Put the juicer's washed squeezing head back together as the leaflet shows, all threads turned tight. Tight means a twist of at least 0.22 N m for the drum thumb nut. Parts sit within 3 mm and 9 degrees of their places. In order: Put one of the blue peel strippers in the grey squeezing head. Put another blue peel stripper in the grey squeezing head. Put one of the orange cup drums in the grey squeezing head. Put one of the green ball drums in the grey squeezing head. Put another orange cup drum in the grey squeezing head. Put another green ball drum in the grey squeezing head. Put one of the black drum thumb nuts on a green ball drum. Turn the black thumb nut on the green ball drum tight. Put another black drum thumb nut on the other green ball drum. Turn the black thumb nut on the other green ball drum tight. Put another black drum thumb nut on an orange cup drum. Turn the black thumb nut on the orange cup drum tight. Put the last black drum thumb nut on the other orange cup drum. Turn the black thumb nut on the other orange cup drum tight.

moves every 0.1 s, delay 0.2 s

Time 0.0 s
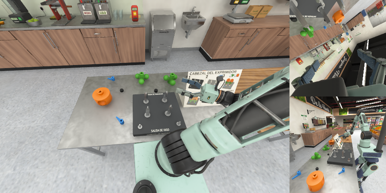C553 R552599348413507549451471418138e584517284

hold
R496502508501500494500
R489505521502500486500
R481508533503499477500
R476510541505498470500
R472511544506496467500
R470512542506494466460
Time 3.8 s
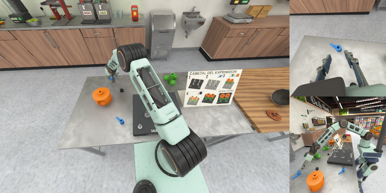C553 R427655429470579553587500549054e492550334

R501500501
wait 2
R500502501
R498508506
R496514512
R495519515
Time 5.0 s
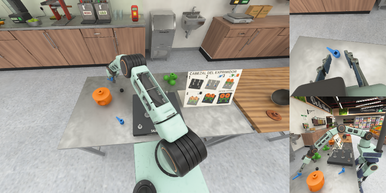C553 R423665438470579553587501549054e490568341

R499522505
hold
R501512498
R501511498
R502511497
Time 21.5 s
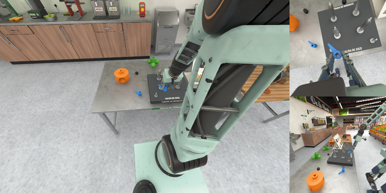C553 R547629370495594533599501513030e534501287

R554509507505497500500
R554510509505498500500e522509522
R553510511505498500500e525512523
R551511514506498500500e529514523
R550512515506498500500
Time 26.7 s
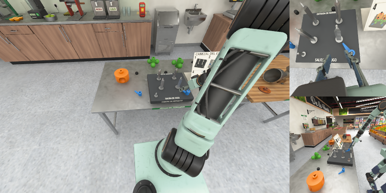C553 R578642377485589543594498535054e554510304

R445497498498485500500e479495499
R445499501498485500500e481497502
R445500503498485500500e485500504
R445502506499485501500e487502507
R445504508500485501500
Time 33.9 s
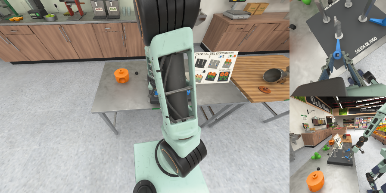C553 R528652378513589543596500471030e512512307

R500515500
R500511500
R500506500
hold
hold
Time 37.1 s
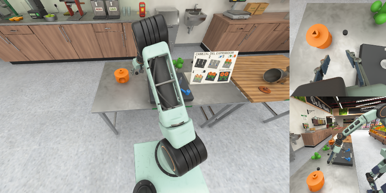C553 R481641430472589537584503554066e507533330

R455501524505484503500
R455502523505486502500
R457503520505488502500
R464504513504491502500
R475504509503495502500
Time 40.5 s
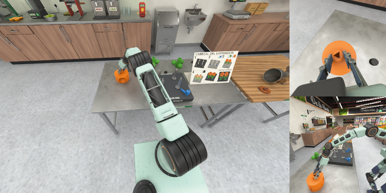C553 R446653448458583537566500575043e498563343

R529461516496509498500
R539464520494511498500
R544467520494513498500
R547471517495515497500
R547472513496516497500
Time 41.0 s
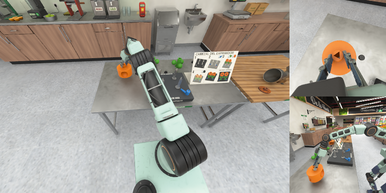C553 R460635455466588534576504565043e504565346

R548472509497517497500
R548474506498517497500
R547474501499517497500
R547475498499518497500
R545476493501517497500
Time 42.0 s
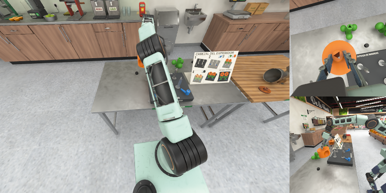C553 R510609455499591542600498507043e508540336

R542482468506515499500
R541485465506514499500
R535492464505511500500
R528499468504508501500
R516509479503505500500
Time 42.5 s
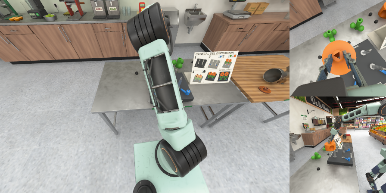C553 R534601439513585552598498478043e507521317

R506513491501503500500
R500510498
R500503500
hold
hold
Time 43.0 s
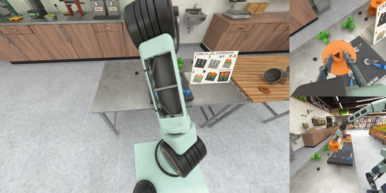C553 R540606431516583553596500471043e507518314

hold
R500498499501500499500
hold
hold
R500498500
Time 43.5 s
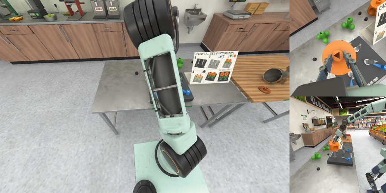C553 R540605431517583554596499471043e507518313

hold
R500499499
R499503499499499501500
R499507500498499502500
R500510500
R500512499
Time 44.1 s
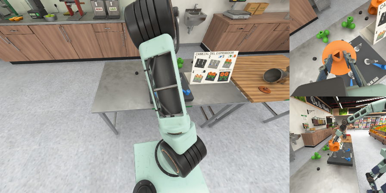C553 R539607431515584552596500472043e508519315

R500513498
R500512499
R500512499
R500514500
R500521500
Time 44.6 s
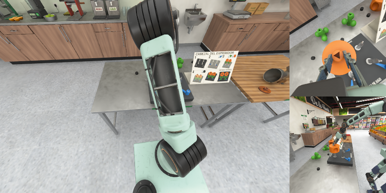C553 R539615431515584552596500472043e508520317

R500528499
R500531499e499511512
R500531499e499512513
R499527499
R500521499
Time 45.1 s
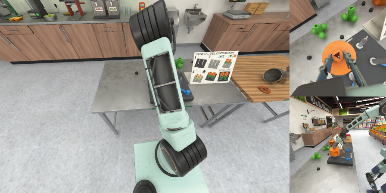C553 R539630431515584552596500472043e508525323

R500516499
R500512499
R500505499
hold
hold
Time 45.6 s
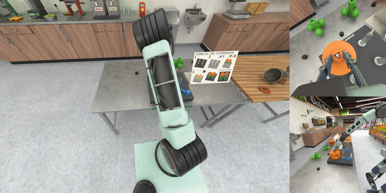C553 R539638431515584553596500472043e509528327

R500502500499500500523
hold
hold
hold
hold
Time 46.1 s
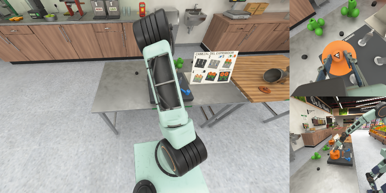C553 R539639431515584552596500472060e509528327

hold
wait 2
R500486500
R500471500
R500457500
R500453500
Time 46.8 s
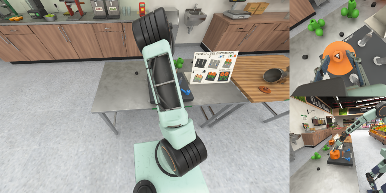C553 R539633431515584552596500472066e508526324

R500449500
R500449500
R501455500
R501463501
R500479501
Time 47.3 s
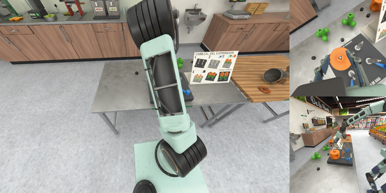C553 R539607431515584552596501472066e508518315

hold
hold
hold
hold
hold
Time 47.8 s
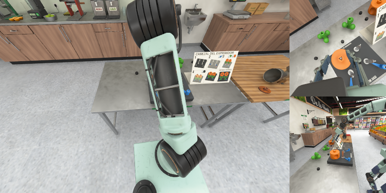C553 R539601431515584552596500472066e508518314

R500500500 B501499500
B502497500
B503494500
B504491500
B505489500
B507486500
B509483500
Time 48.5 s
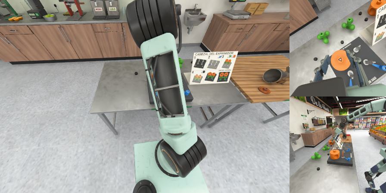C553 R539601431515584552596500472066e509517314

B510480500
B511478500
B512476500
B513473501
B514471501
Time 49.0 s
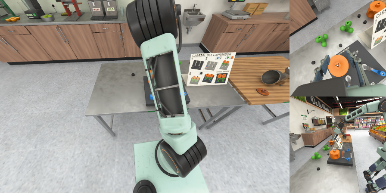C553 R539601431515584552596500472066e510517315

B515469500
R500500500 B516467500
B517466500
B518465500
B518463500
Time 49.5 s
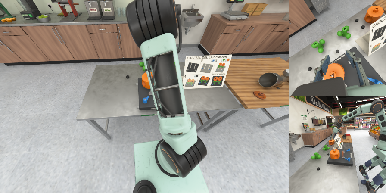C553 R539601431515584552596500472066e510517315

B518462501
B519461501
B520461500
B520461500
B519460500
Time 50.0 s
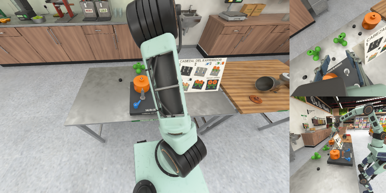C553 R539601431515584552596500472066e510517315

B519460500
B519460500
B520461501
B519462501
B518463500
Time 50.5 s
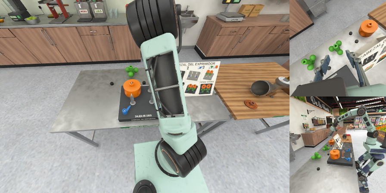C553 R539601431515584552596500472066e510517315

B517464500
B517466500
B517467500
B515469500
B514471500
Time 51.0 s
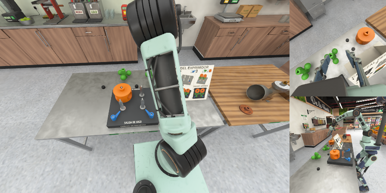C553 R539601431515584552596500472066e510517315

B513473500
B513475500
B512477501
B510480501
B508483500
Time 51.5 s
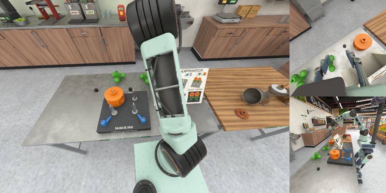C553 R539601431515584552596500472066e509517314

B507485500
B506488500
B505491500
B503494500
hold
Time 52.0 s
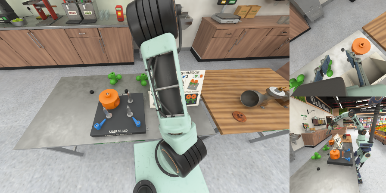C553 R539601431515584552596500472066e508517314

hold
hold
hold
hold
R489506498
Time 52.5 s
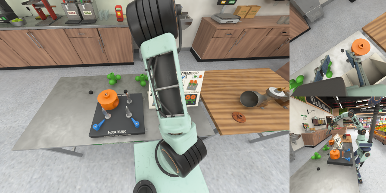C553 R539601431515584552596500472066e508517313

R476514497499499500500
R464523496498498500500
R459531495497497500500
R457535494497497500500
R457537494497497501500
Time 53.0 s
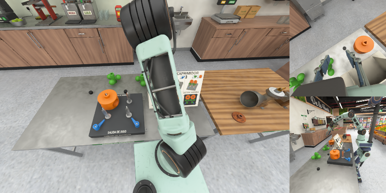C553 R528608430514585551597500474066e502520314

R459538494496497501500
R461539495496496501500
R464540495497497501500
R467541495498497501500
R477535497498498501500
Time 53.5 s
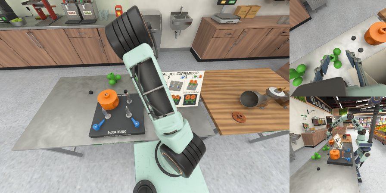C553 R506629427510588545598499480066e492529318

R489526499
R496514499
R499504499500499500500
hold
hold
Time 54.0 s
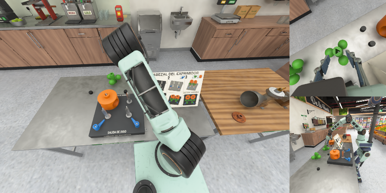C553 R497643426508590544598499482066e489534321

hold
hold
R501507504
R502515508
R502520509e498515512
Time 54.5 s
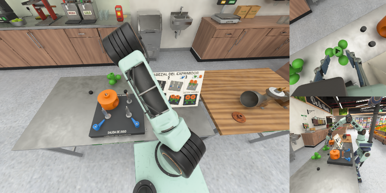C553 R498644427508590544598499483066e489535322

R501520508e498515512
R501517508e500513511
R502514507e501511509
R501508505
hold
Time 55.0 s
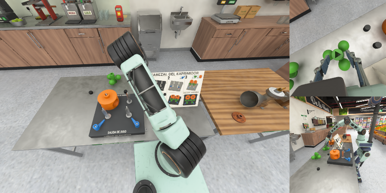C553 R499654431508590543598499483066e489542327

hold
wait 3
R500500499
hold
hold
hold
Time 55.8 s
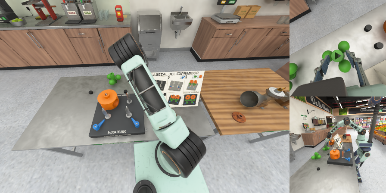C553 R499654431508590544598499483066e489543328

R500501500500500500460
R500500500500500500460
R500500500500500500460
R500500500500500500460
R500500500500500500460
R500500499500500500490
R500500499500500500490
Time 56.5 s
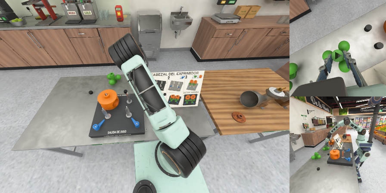C553 R498654431508590544598499483042e489543328

R500500500500500500490
hold
hold
hold
hold
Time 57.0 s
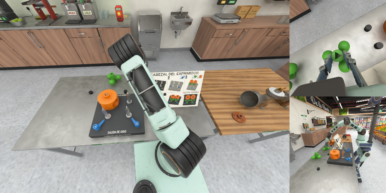C553 R498654431509590544598499483042e488543328

Re498501499
R501501500e491506497
Re484510495
R500501500500500500500e481513494
Re480515494
Re479517494
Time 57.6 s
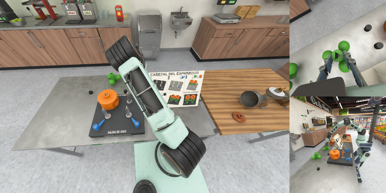C553 R499654431508590544599500483042e483546326

R499499500e480516493
R499487500499499499500e489505493
R499471499499496499500e498490491
R497454495497490498500
R492446489495484498500
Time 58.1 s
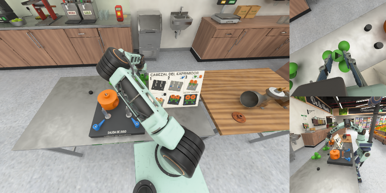C553 R499651431508590543599499484042e477550322

R487445482494479497500
R483450475493476497500
R479456467493474498500e512468478
R478461462493472498500
R478467457493470499500
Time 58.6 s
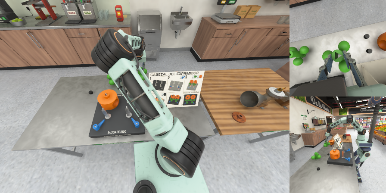C553 R492625422499594534598494519042e483532313

R479471454494469500500
R480475451495468501500
R481478449496468502500
R484482449496468503500e524476475
R486483448497468504500e525478475
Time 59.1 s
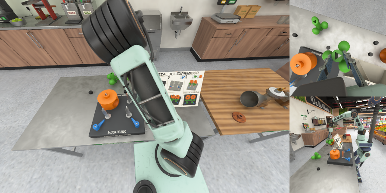C553 R481609398484597519572498569042e495515299

R488486445498469505500
R490487443499469506500
R493489443500470506500
R496491442500472507500
R499494442501474507500
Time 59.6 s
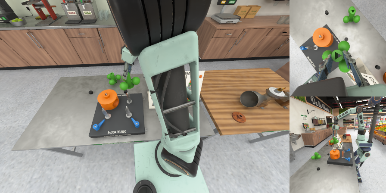C553 R475602368469595503521504598042e512503284

R501497442501476507500
R503503448501480507500
R505510457501484506500
R505515473501490503500
R503516490500496501500
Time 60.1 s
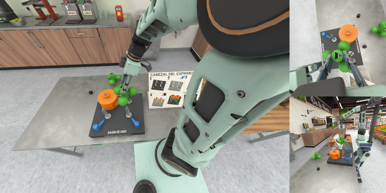C553 R475601339458590490478501598042e532499272

R500511498
hold
hold
hold
hold
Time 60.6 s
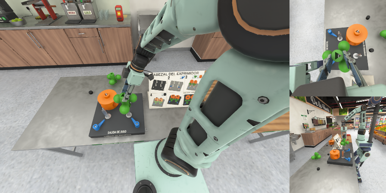C553 R476607334458590488472500596042e531499272

hold
hold
R501504500500499501500
R501509500
R500512501
R500512501
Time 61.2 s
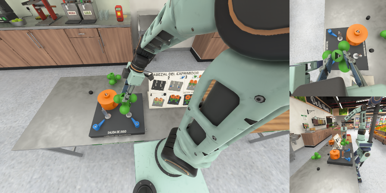C553 R476609334457589487471500596042e529499273

R501513500
R501513500
R500513500
R500515500
R500522499e481504510
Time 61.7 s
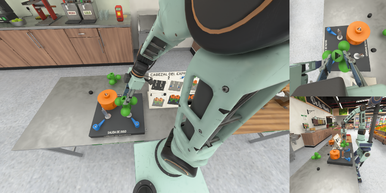C553 R476616334457589487471500596042e524500277

R500529500
R500532500
R501533500
R500529500
R500523500
